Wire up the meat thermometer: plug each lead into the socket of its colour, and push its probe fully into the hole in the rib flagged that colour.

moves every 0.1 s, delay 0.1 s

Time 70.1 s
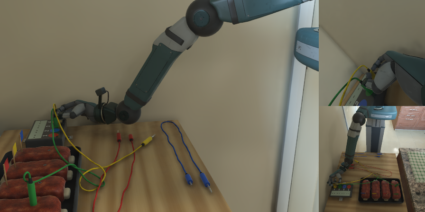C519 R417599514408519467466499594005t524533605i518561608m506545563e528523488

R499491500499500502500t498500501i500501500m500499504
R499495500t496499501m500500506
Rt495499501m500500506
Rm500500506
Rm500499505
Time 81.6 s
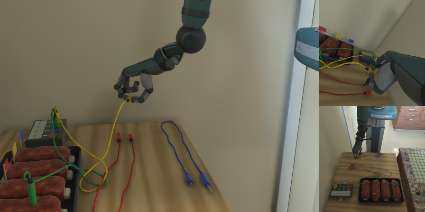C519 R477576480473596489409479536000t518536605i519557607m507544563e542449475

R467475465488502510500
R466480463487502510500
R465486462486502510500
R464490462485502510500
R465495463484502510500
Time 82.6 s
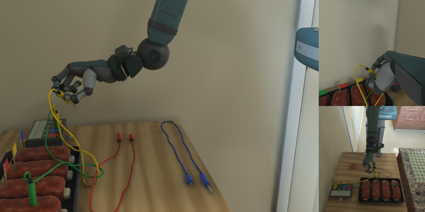C519 R441565444441564450422474558000t518536605i519557607m507544563e533460459

R484511483483503508500
R487512486483502508500
R490513489482502507500
R492514492482502507500
R494515494482502507500
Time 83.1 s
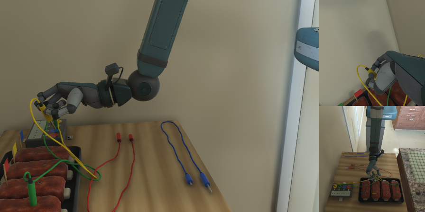C519 R433570435432536436428484568000t518537605i519557607m507544563e526476454

R496516496482502506500
R498516498483501506500
R499514500485501506500
R499513501488501505500
R499511501491500503500
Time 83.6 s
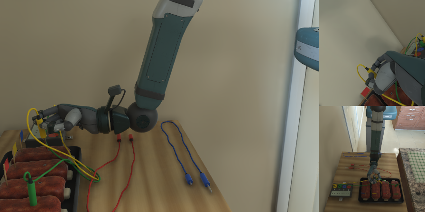C519 R431577433428508431431497572000t518537605i519557607m507544563e522494453

R500510500495500502500
R500508500498500501500
hold
R500500501
hold
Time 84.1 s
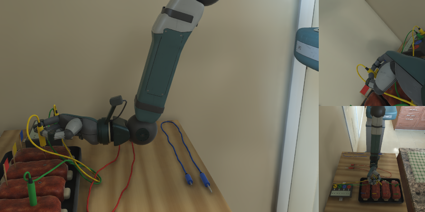C519 R431580433428501431431500572000t518537605i519557607m507544563e522501452

hold
hold
R500503500497500501500t504521487i504479485m500501499
R500506499495500502500t505522486i505478484
R500508499496500502500
R500508500497500501500
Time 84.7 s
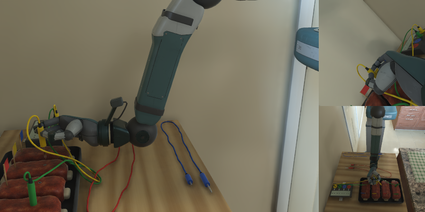C519 R431581433428498431431501572000t518537605i519557607m506545563e522504452

R500507501
R500506501
R500505501
R500505500
R500504500
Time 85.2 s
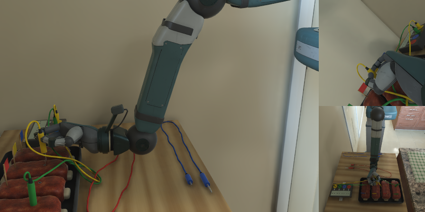C519 R431584433428495431431502572000t519536605i519557607m506545562e522508452

hold
hold
R500500500500500500500
R499497501
R498497501502500501500
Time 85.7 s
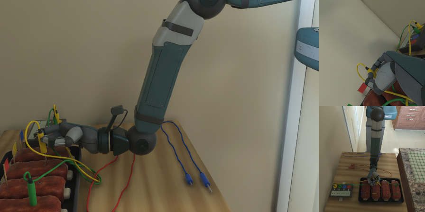C519 R430585433428495431431502572000t519536605i519557607m506545562e522509452

R497497501503500502500
hold
hold
R500500501500500500500
hold
R500500500
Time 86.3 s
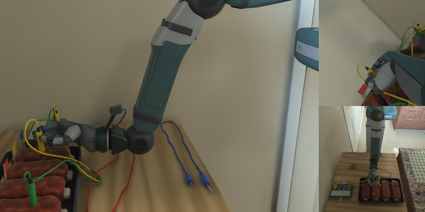C519 R430584434427496431431499573000t519536605i519557607m506545562e522508453

hold
R500500500
R500501501
hold
R500502501
R500504500
R500506500
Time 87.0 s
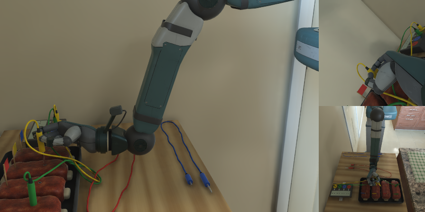C519 R429585434427496431431499573000t519536605i519557607m506545562e522509453

R500504500
hold
hold
R502503500501500499500
R503506499503500497500
R503507499504500496500
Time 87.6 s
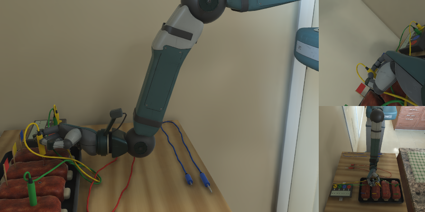C519 R430586434427496431431499573000t519536605i519557607m506545562e522511453

R503507499505500496500
R502510500505500496500
R501511500505500495500
R501510500504500496500
R501513500503500496500
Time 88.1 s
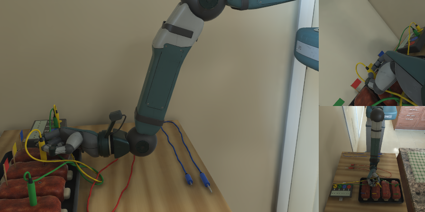C519 R430590434428507431431497572000t519536605i519557608m506545562e522509453

R501515500502500497500t502522486i506478483
R501512500501500498500t502524484i506476482
R501512500500500498500
R501511501
R501511500500500498500
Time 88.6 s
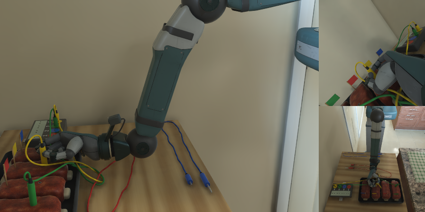C519 R431594434428511431431497572000t519536605i519557608m506545562e522511453

R501511500
hold
hold
R501506500
R501502500
R500499500
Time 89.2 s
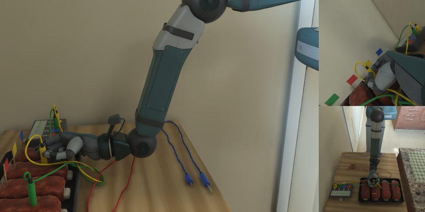C519 R431594434428512432431497572000t520537605i519557608m506545562e522511453

R500498500
R500498500
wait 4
Rt502518489i504482487m500499503
Rt500505497i501495496m500498507
Rt499495502i499505500m500500508
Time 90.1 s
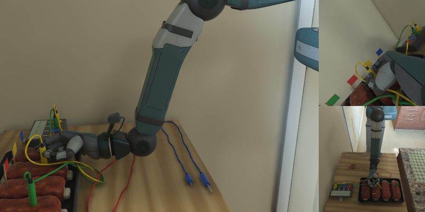C519 R431594434428512432431498572000t518537605i518557608m506545563e522509453

Rt499493503i499507500m500500509
Rt499493503i499507500
Rt500495500m500499503
Rt500499499i500501500m500500501
Rt500501499i500499500
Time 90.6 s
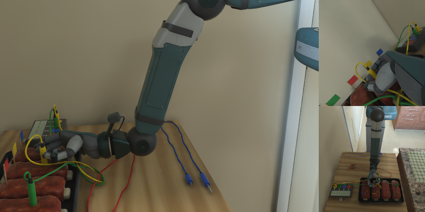C519 R431593433428512432431498572010t517529608i517565608m507544574e522509453

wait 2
R503499502
R506498505500501500500t500503499i500497499
R510496510t500500499i500499500
R513495513501502500500t501504498i501496498m500500499
R512495513503502499500t500499500i500500501m500500501
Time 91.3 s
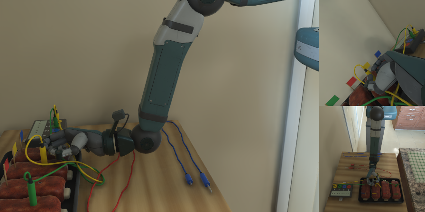C519 R434592436427513433432498573007t517531606i518563608m507544574e522507454

R510496513507501498500t500500501i500500501
R510497515512501497500i500501501m500500501
R511498518516501497500
R511499519517501496500
R511500519517500495500
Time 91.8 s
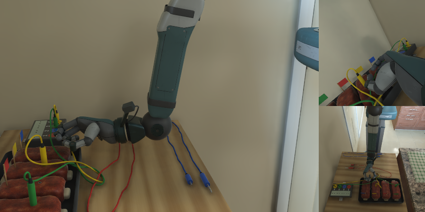C519 R440591445427529439433487573006t518532607i518562608m507544575e522499457

R511500519518500495500
R511500519518500495500
R511500520517499495500
R511501520517499494500
R510502520518499494500
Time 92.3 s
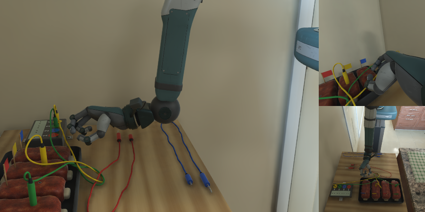C519 R446592456431554452431472567006t518532607i518562608m507544575e522489463

R510502520517498494500
R510502520517498494500
R510501520517497493500
R511502519517497493500
R510502520517497493500
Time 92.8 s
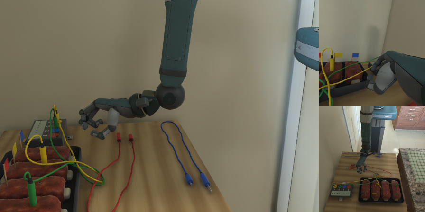C519 R452594467441574469424462553006t518532607i518562608m507544575e524482468

R510503520516496492500
R510502520516496492500
R511503520516495492500
R510503520516495492500
R510503520515495492500
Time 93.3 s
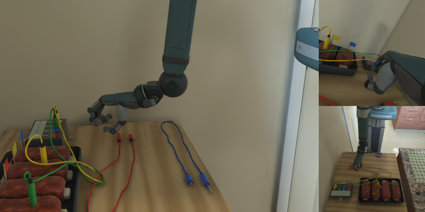C519 R459596478454588490415460535006t518532607i518562608m507544575e526476473

R509503520515494492500
R509504520515494491500
R510504519515493491500
R510504518514493491500
R510505518514492491500
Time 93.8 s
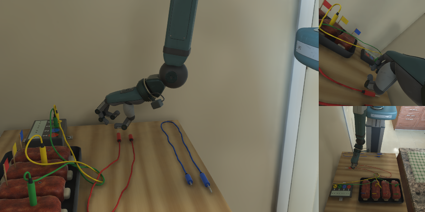C519 R465598488469595510406468514006t518532607i518562608m507544575e529472478

R509505517513492491500
R508505515512492492500
R507504512510493493500
R506504509508494494500
R504504506505496496500
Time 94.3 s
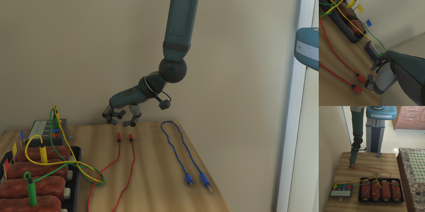C519 R470601496481594527402481496006t518532607i518562608m507544575e530470481

R503504504503498498500
R503503502
hold
hold
hold
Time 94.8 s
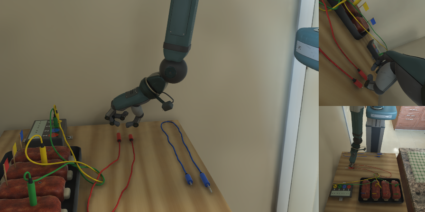C519 R471602498483594530402484492006t518532607i518562608m507544575e530471482

R507507500
R514514499500501500500
R515519500
R511520500
R506517501
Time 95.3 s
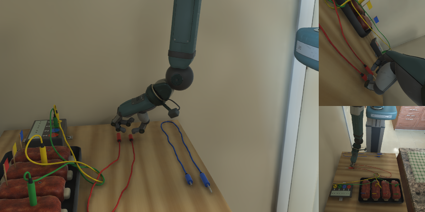C519 R476608498483594530401484493006t518532607i518562608m507544575e529474483

R502512501
R501506501
hold
R500500500
Rt500505500i500495500
hold
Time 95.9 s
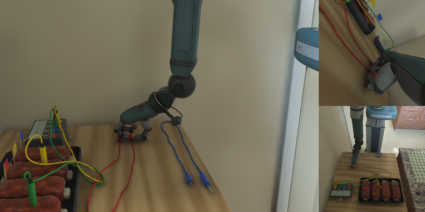C519 R477613498483594530401484493006t518532607i518562608m507544575e528479484

Ri500495500
Rt500501500i500499500
Rt500500498i500497498m500500499
Rt500503497i501494497m500500497
R500500500499501500500t501505496i502493495
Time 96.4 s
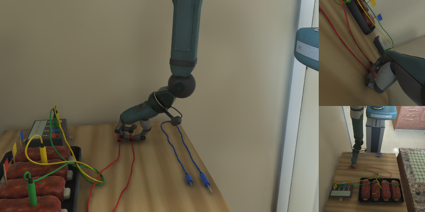C519 R477613498483594530401484493001t517535607i518559609m507544574e528479484

R501500500497502498500i501494496m500500497
R503500500495504496500t501507497i501493497m500500497
R507499499493506493500m500500497
R510500499492507491500m500500497
R509500499492507491500m500500497
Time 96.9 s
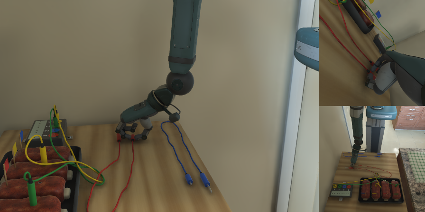C519 R479612497490597524401490500001t518534606i518557608m507544570e528477484

R507501499493507493500
R503501499494506496500m500500497
R502502500496505498500t501505497i501495497
R501502500t500502499i500498499m500500501
R501502500499501500500t500499500i500501500
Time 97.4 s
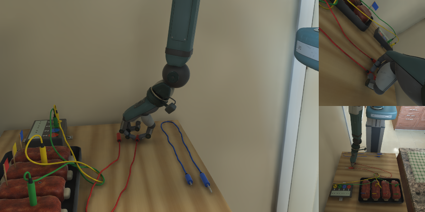C519 R482612496501599513401500511001t517534606i518557608m507544565e530474485

Rt500496501i499504501
R500501500
Rt500498500i499504500m500500501
Rm500500504
Ri500502500m500500505
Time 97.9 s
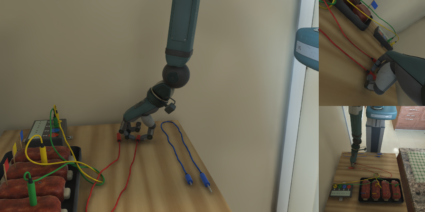C519 R482613496502599512401500513007t517531607i518561608m507544567e530474485

Rm499500505
Rm499500502
Rm500500502
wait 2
R501503499500499500500m500500501
R502506498501499500500t500505500i500495500
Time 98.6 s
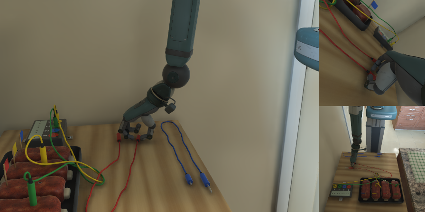C519 R482613496502599512401500512007t517531606i518563608m507543574e530474485

hold
Ri500495500
Rt500498500i500499500
Rt501506496i501492496m500500498
Rt502515491i503485491m500500497
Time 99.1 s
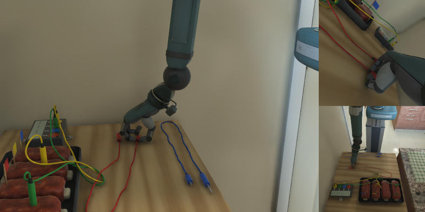C519 R482614496501599513401500511002t517534607i518559608m506543574e529475485

Rt503521486i504481486m500500497
Rt503519488i504482487m500500497
Rt503520489i504480487m500500497
Rt503519489m500500497
Rm500500497
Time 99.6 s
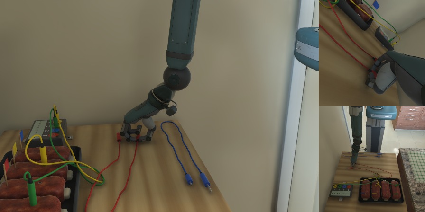C519 R483614496501599512401500511000t518537604i519558607m507543570e529475485

Ri505480486m500500497
hold
Rm500500497
R499495500
R497486500
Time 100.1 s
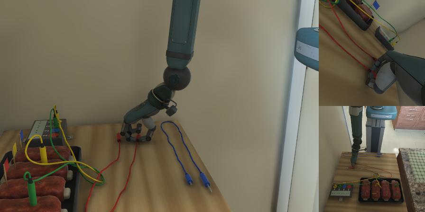C519 R483614496501599512401500511000t518537605i518557607m507543565e529475485

R492476499498502502500m500501498
R487470498496506505500
R482468498493509508500
R478470497491511510500
R476473497490512511500
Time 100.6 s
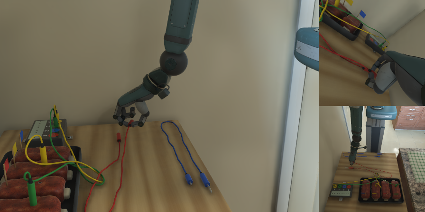C519 R476600495494600506403492521000t518537605i518557607m507544563e532466483

R476477497490512511500
R476480496490511511500
R476482496489510511500
R477483496489510512500
R478485496489510512500
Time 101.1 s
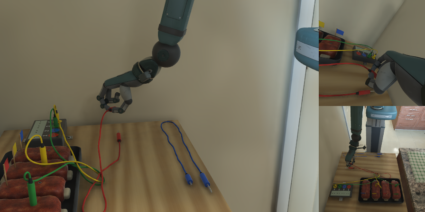C519 R462589493473596491412480543000t518537605i518557607m507544563e534463481

R478487497488509511500
R478489497488509511500
R479490497487509511500
R481492497487508512500
R481492497487508512500
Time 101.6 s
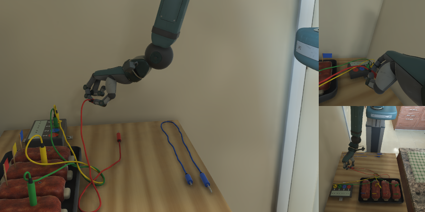C519 R450582491451584477426474562000t518537605i518557608m507544563e532465480

R482493497487507511500
R482494497487507511500
R483496497486506511500
R484496498486506511500
R485496498486505511500
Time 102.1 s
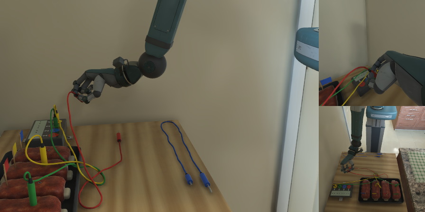C519 R440578489432565466440477577000t518537605i518557607m507544563e529471479

R486497498486505511500
R486498498485504511500
R486499498485504512500
R487500498485503512500
R488501499485503511500t503519489i505480484m500501500
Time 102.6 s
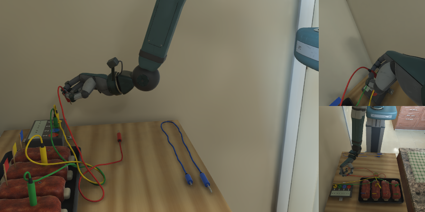C519 R431576488418539459451487586000t518537605i518557607m507544563e526481478

R489501499485502511500
R489502498485502511500
R489503498485501510500
R488513499488501508500
R487528499494500504500
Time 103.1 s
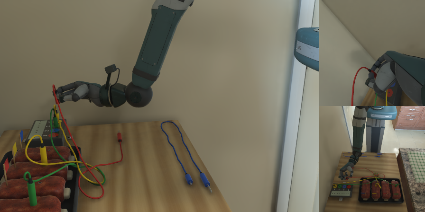C519 R425576486411510455455502589000t518537605i518557607m507545563e523493478

R489535499
R494534500
R498527501
R500519501t503520487i505479486
R500511501
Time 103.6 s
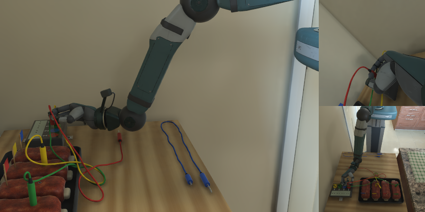C519 R421592486411507454454503589000t518537605i518557607m507545563e523513477

hold
hold
hold
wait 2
R499502499t503522485i505478483
R498504499t503523484i505477482
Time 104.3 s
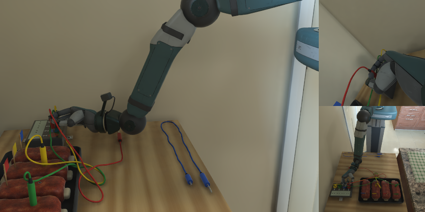C519 R421594486411507454455503589000t518537605i518557608m507545563e524515477

R498506499500500500500
R499506500i505476482
R500505500
R501505500
R500504500
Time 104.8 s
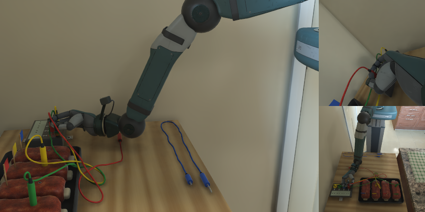C519 R420596486411507454454503589000t517537605i519557608m507545563e524519477

hold
hold
hold
R501503500500500499500
R501505501500500498500
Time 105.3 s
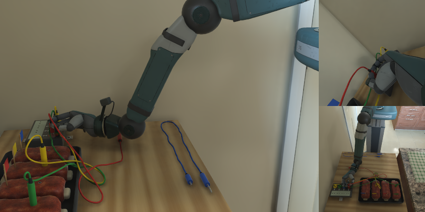C519 R420597486411507454454503589000t518537605i519557608m507545563e524520476

R501506501501500497500
R501507501501500497500
R501509500501500496500
R501510500501500496500
R501511500500500497500
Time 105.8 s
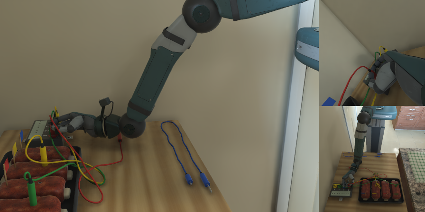C519 R420599486412512454454504589000t518537605i519557608m507545563e524519477

R501511500
R501512500499500497500
R501514500
hold
hold
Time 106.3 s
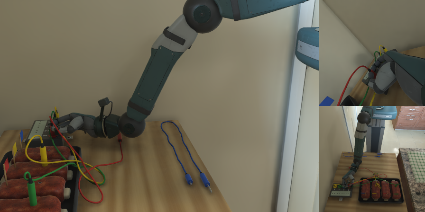C519 R420600486412514454454504589000t519537605i519557608m506545563e524519477

R501508500
R501503500
R501500500
R501498500
Rt503524483
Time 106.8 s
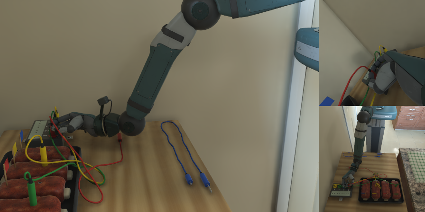C519 R420599486412515454455505589000t518537605i519557608m506545563e524517477

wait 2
Rt504522485i505478483m500499501
Rt502511494i502488492m500499505
Rt501498499i500501498m500500507
Rt500493501i499506499m500499509
Rt500493502i499507500m500499509
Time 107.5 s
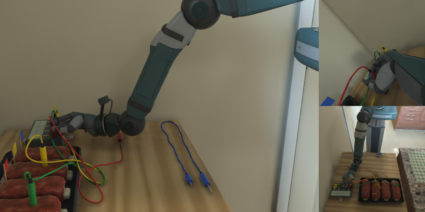C519 R421599486412515454455506589001t517535605i519559608m506544568e524517477

Rt500494502i498506500m500500508
Rt500498500i499504500
Rm499501503
Rt500501499i499501500
Rt500501500
hold
Ri499500500
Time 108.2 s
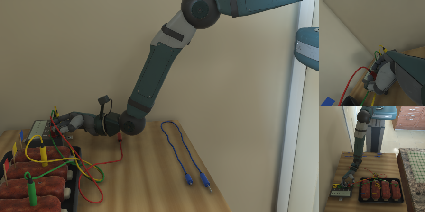C519 R421599486412515454455506589009t517530606i517566608m506544577e524516477

Ri499499500m500500499
R501499500t500499500i499500500
R505497502m500500498
R509494505500501500500
R514491507i500499500m500500498
R514490507502501499500i500499500
R513492506505500497500
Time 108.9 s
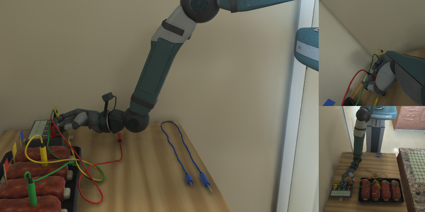C519 R424597488412515456456506590010t517529606i517565608m506543575e523512478

R511495504509499494500
R511497503512498491500
R510497502514497490500
R510498501515496489500
R510499500515496489500
